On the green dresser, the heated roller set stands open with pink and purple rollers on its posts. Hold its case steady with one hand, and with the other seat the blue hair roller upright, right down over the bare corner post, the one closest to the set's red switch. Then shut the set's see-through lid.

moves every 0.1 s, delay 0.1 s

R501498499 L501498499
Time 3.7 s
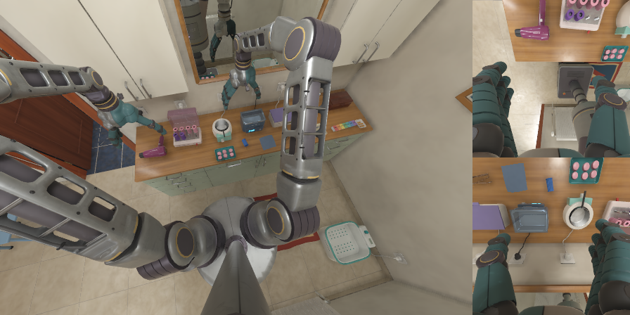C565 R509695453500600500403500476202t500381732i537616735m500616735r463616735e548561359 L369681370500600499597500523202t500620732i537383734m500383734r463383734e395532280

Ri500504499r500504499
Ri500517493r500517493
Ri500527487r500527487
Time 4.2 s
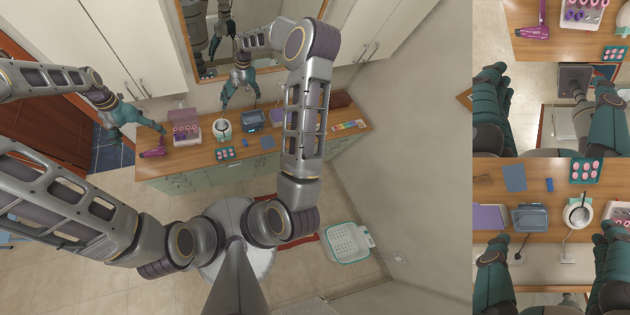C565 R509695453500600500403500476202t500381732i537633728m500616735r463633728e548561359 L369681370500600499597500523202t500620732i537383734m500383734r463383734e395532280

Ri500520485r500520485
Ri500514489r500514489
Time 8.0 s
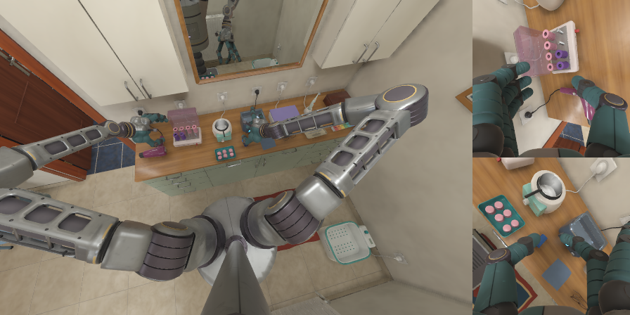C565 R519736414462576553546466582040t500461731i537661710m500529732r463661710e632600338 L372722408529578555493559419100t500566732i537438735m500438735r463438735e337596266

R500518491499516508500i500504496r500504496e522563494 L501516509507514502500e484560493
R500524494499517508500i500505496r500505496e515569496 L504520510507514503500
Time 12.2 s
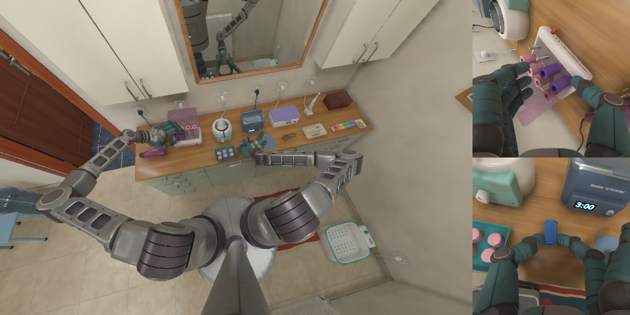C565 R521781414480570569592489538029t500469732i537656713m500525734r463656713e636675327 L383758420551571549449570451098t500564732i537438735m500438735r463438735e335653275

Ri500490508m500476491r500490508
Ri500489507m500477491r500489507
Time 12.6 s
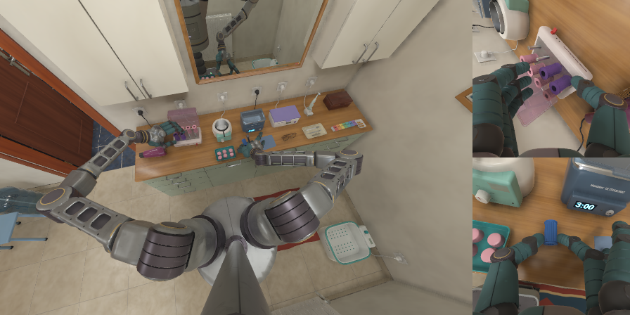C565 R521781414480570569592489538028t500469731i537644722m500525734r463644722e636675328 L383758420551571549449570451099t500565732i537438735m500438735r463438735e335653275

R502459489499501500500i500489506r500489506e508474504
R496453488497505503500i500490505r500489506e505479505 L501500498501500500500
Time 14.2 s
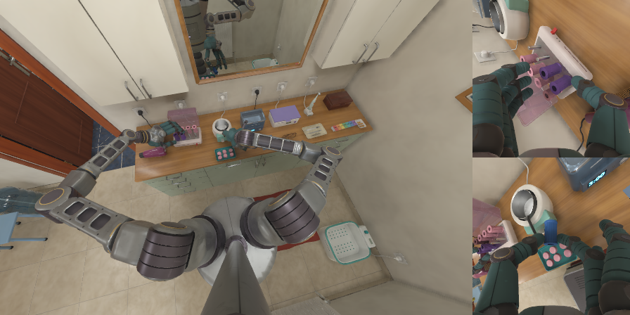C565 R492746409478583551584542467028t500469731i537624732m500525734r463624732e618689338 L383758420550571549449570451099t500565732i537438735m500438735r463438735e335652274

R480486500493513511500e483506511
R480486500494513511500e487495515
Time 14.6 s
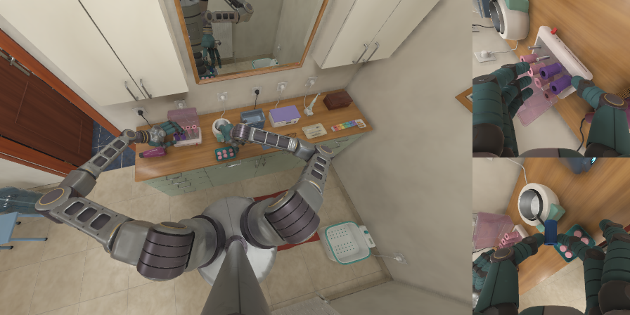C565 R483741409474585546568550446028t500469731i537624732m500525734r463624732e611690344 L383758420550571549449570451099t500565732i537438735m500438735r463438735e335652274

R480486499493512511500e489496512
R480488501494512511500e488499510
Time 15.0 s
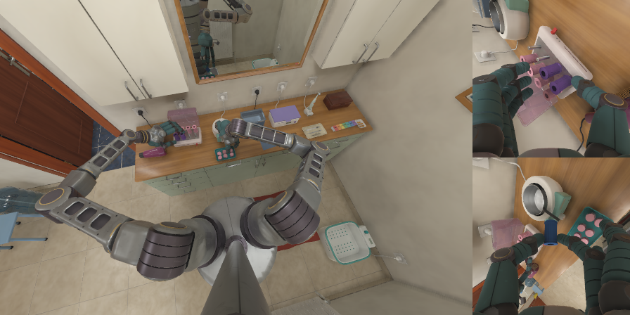C565 R474736410469585542547553429028t500469731i537624732m500525734r463624732e606688349 L383758420550571549449570451099t500565732i537438735m500438735r463438735e335652274

R477495504493513512500e487501508
R476498505493512512500e488499508
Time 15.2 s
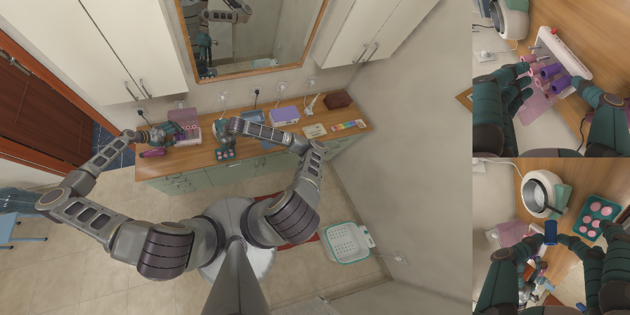C565 R470735410467585541538552424028t500469731i537624732m500525734r463624732e605688350 L383758420550571549449570451099t500565732i537438735m500438735r463438735e335652274

R477500506493512511500e490496509
R477501507493512511500e490497508 Lt500507500
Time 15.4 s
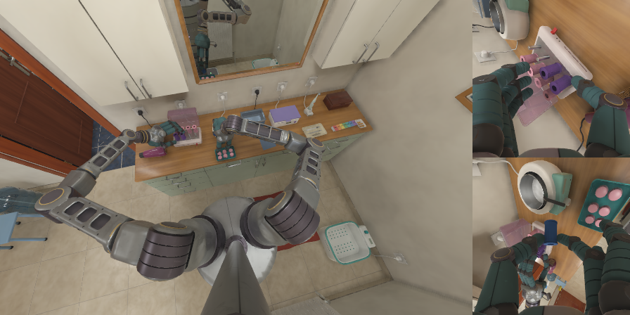C565 R465735411464584540526550417028t500469731i537624732m500525734r463624732e602688352 L383758420550571549449570451099t500565732i537438735m500438735r463438735e335652274

R476500506494512512500e491495508
R477500506493513512500e491497507
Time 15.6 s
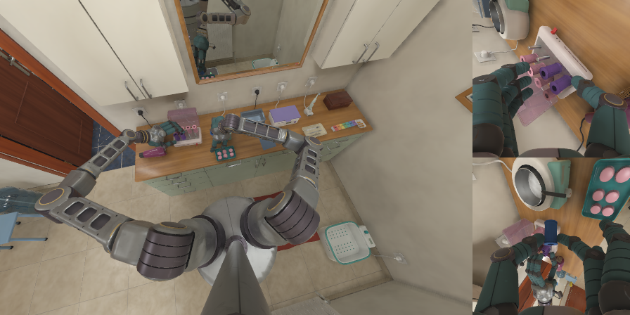C565 R458736413460583538511546412028t500469731i537624732m500525734r463624732e598687355 L384758420550571549449570451099t500565732i537438735m500438735r463438735e336652274

R477501506493513512500e490498507
R477501506493513512500e490499506
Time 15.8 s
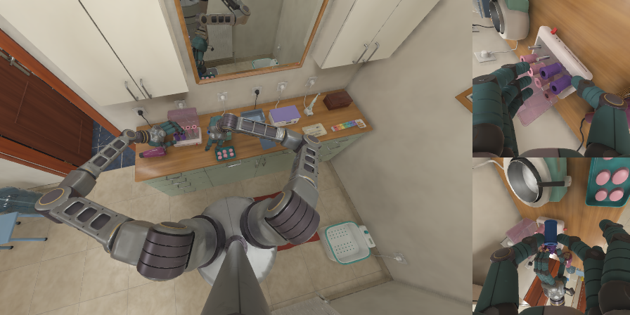C565 R454736415457582538501542409028t500469731i537624732m500525734r463624732e597686356 L383758420550571549449570451099t500565732i537438735m500438735r463438735e335652274

R477501506493513512500e490499506
R477500506493512512500e489501505
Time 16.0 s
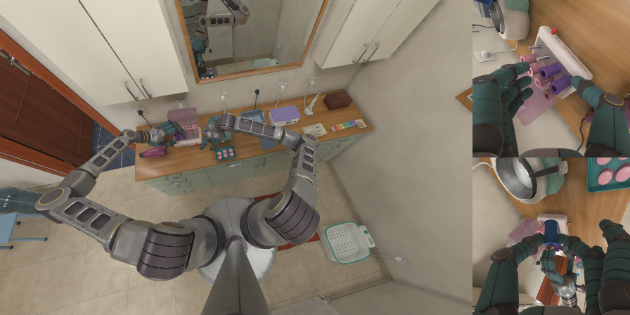C565 R447737416454580538484535407028t500469731i537624732m500525734r463624732e594685358 L384758420550571549449570451099t500565732i537438735m500438735r463438735e336652274

R477501506494512511500e489500505
R476501506494512511500e488501505
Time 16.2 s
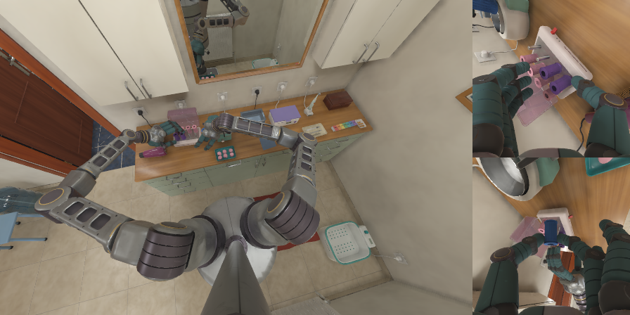C565 R442737418451578538473528408028t500469731i537624732m500525734r463624732e591685359 L384758419551571549449570451099t500565732i537438735m500438735r463438735e336652274

R477501506493513511500e488501505
R477501505493513512500e489497507
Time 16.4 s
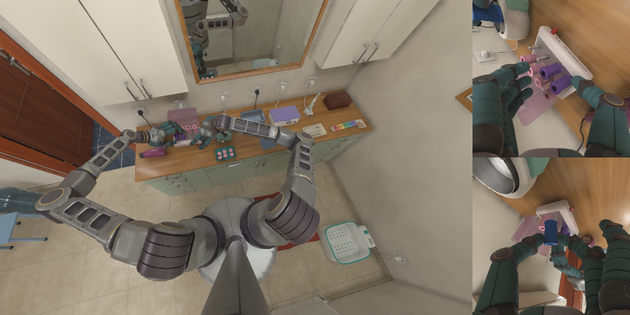C565 R436738420449577539462520410028t500469731i537624732m500525734r463624732e588686361 L384758420551571549449570451099t500565732i537438735m500438735r463438735e336652274

R476501506494512512500e489494508
R475505508494511511500e484501506
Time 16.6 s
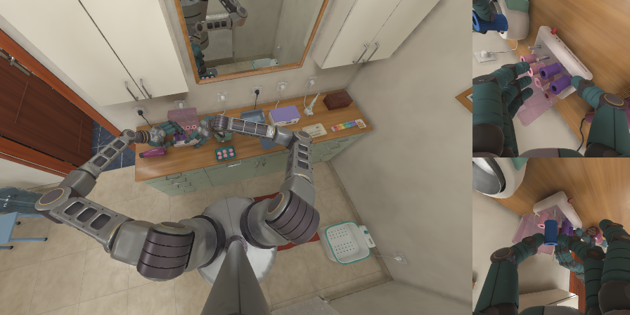C565 R432738421447575540454513412028t500469731i537624732m500525734r463624732e587685362 L384758420551571549449570451099t500565732i537438735m500438735r463438735e336652274

R474509509494510510500m500478492e481502506
R478513510497506506500e481501506
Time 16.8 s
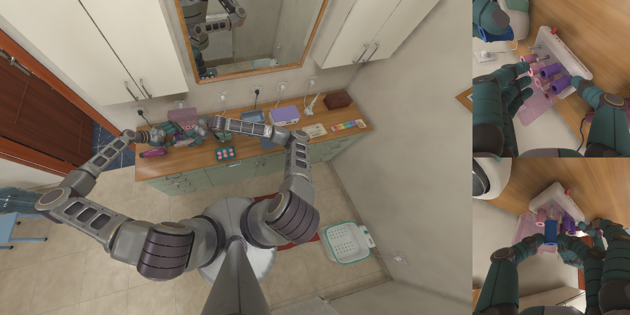C565 R424741423444572540444503417028t500469731i537624732m500526734r463624732e581685364 L384758420551571549449570451099t500565732i537438735m500438735r463438735e336652274

R484514510500502502500e485496507
R493510506e492495505 Lt500506500
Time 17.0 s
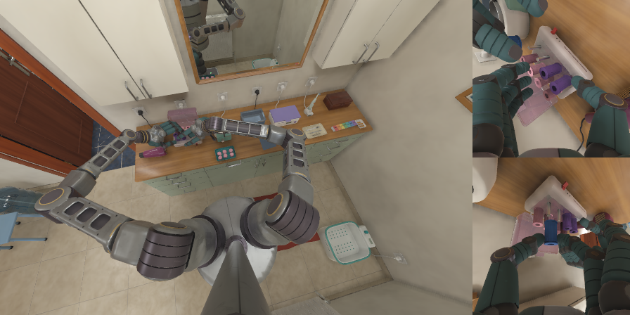C565 R421743425444572541442501419028t500469731i537624732m500526734r463624732e579685365 L384758419551571549449570451099t500565732i537438735m500438735r463438735e336652274

Re499497502
hold
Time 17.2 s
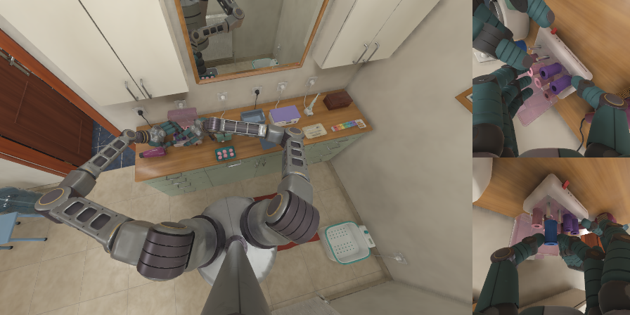C565 R420745426444572541442502419028t500469731i537624732m500526734r463624732e577683366 L384758419551571549449570451099t500565732i537438735m500438735r463438735e336652274

Rt500510497m500485495r500499500
Rt500506498i500498501m500491497r500498501
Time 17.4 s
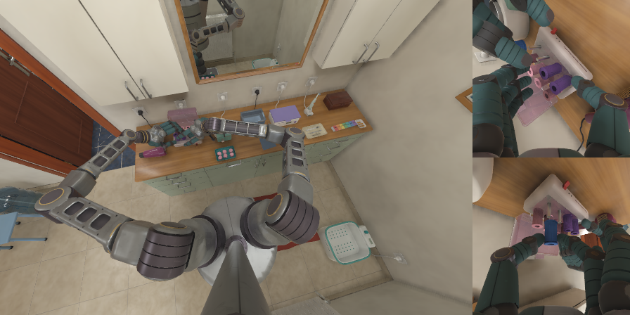C565 R420745426444571541442502418029t500469731i537624732m500526734r463624732e577683366 L384758419551571549449570451099t500565731i537438735m500438735r463438735e336652274

Ri500499500r500499500 Lt500506501
R501499500
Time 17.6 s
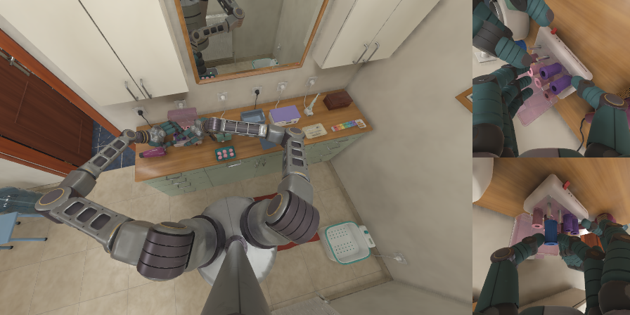C565 R420745426444571541442502418030t500469731i537623733m500527735r463623733e578683366 L384758419551571549449571451099t500565731i537438735m500438735r463438735e336652274

R501501502500500501500i500501500r500501500
R502502503
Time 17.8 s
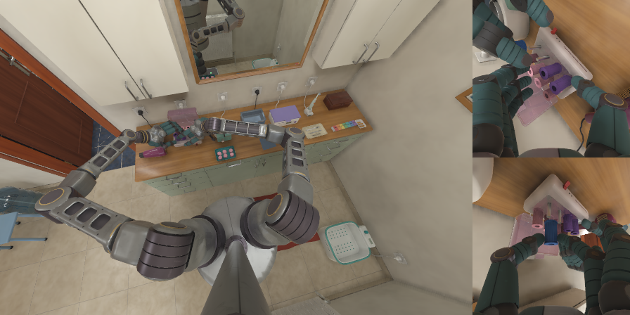C565 R420745427443571541442502418030t500469731i537623732m500527735r463623732e578684366 L384758419551571549449571451099t500565732i537438735m500438735r463438735e336652274

R503503503
R503503503500500501500
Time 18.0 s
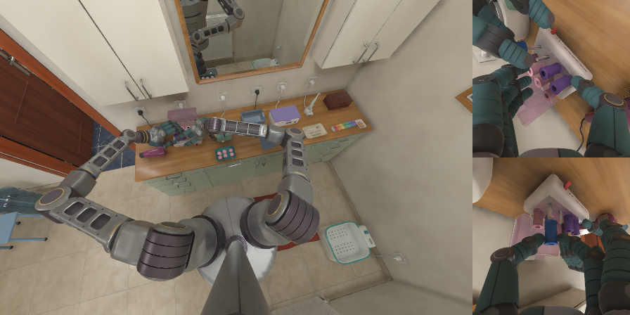C565 R420746427443571541442501418030t500469731i537624732m500527735r463624733e578684365 L384758419551571549449570451099t500565732i537438735m500438735r463438735e336652274

R502503502
R501504500
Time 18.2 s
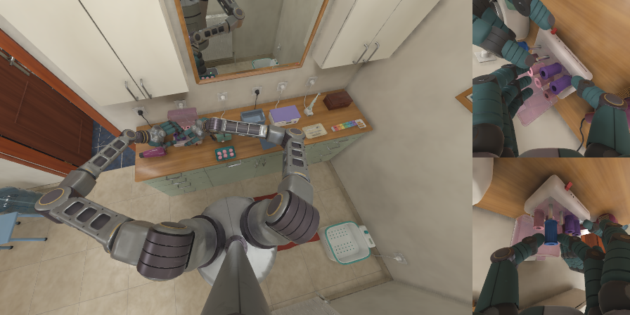C565 R421748428443571541442501418030t500469731i537624733m500527735r463624733e578685365 L384758419551571549449570451099t500565732i537438735m500438735r463438735e336652274

R501504499
R501504499
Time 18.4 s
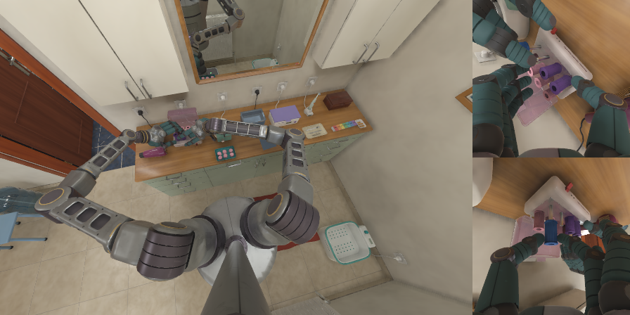C565 R420749428443571541442501418030t500469731i537624733m500527735r463624733e578685365 L384758419551571549449570451099t500565732i537438735m500438735r463438735e336652274

R501504499e498497502
R501504499e497495503 Lt500506500
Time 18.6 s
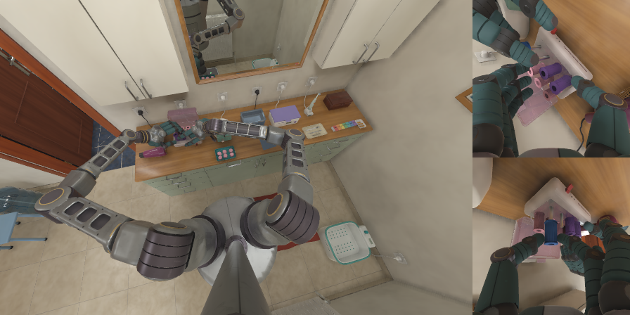C565 R420750428442571541442501418030t500469731i537624733m500527735r463624733e578685365 L384758419551571549449570451099t500565732i537438735m500438735r463438735e336652274

R501504499e498496503
R502504499e498496503
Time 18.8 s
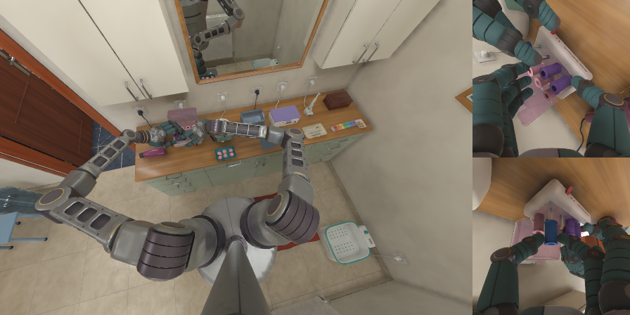C565 R420751428443571541442501418030t500469731i537624733m500527735r463624733e578684365 L384758419551571549449570451099t500565732i537438735m500438735r463438735e336652274

R502504500e498496503
R501504500e497495503
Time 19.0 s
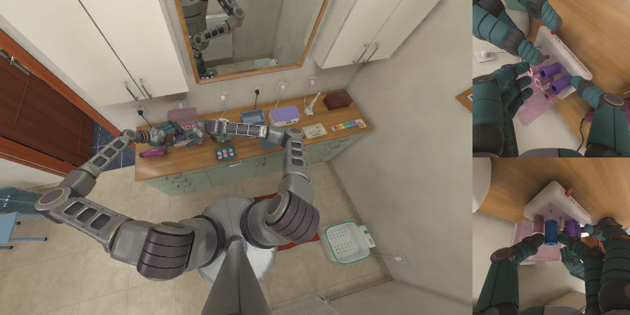C565 R421752428443571541442501418030t500469731i537624733m500527735r463624733e578683366 L384758419551571549449570451099t500565732i537438735m500438735r463438735e336652274

R501504499
R501503499
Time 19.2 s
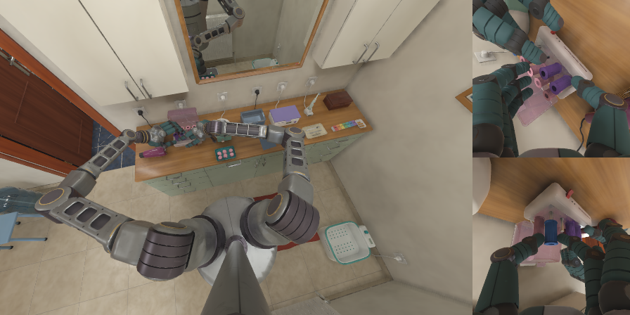C565 R420754428443571541442501418030t500469731i537624733m500527735r463624733e578683366 L384758419551571549449570451099t500565732i537438735m500438735r463438735e336652274

R501504499
R501504499 Lt500505501
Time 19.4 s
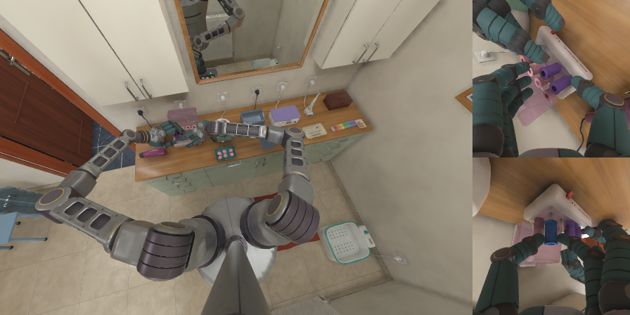C565 R421755428443571541442501418030t500469731i537624733m500527735r463624733e578683366 L384758419551571549449571451099t500565732i537438735m500438735r463438735e336652274

R501504499
R501504499
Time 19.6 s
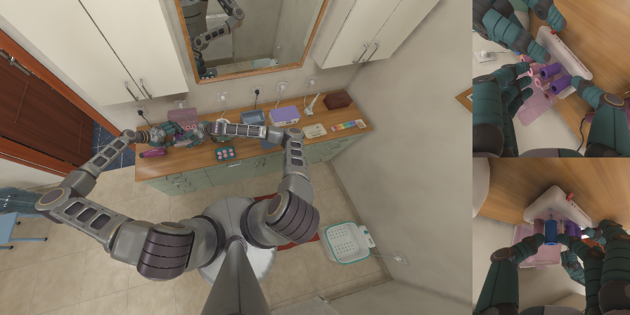C565 R420756428442571541442501418030t500469731i537624733m500527735r463624733e578684366 L384758419551571549449570451099t500565732i537438735m500438735r463438735e336652274

R501505499
R501504499
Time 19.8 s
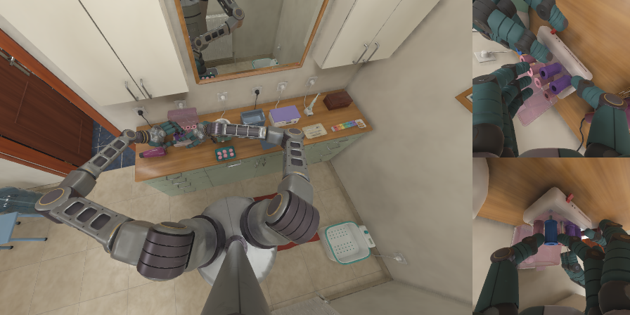C565 R420758428442571541442501418030t500469731i537624733m500527735r463624733e577685365 L384758419551571549449570451099t500565732i537438735m500438735r463438735e336652274

R502504500
R502504500
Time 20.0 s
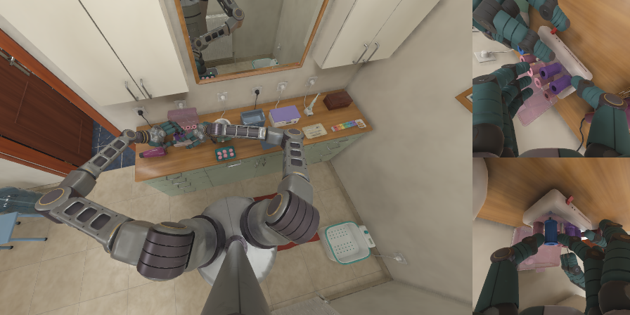C565 R420759428443571541442501418030t500469731i537624733m500527735r463624733e577685365 L384758419551571549449570451099t500565732i537438735m500438735r463438735e336652274

R501504500
R501504499 Lt500506500
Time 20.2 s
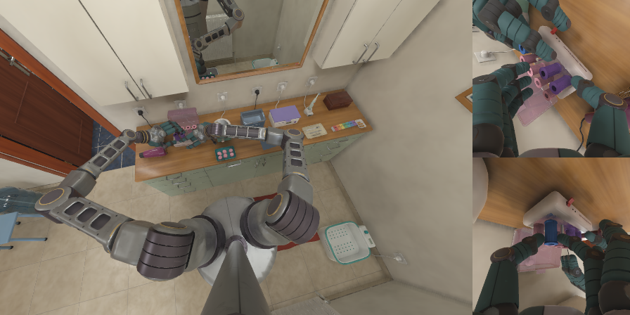C565 R421760428443571541442501418030t500469731i537624733m500527735r463624733e577686365 L384758419551571549449570451099t500565732i537438735m500438735r463438735e336652274

R501504499
R501504499
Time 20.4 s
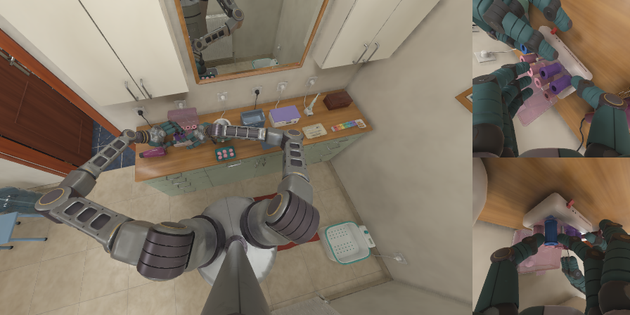C565 R421762428443571541442501418030t500469731i537624733m500527735r463624733e577687364 L384758419551571549449570451099t500565732i537438735m500438735r463438735e336652274

R501503499
R501501499
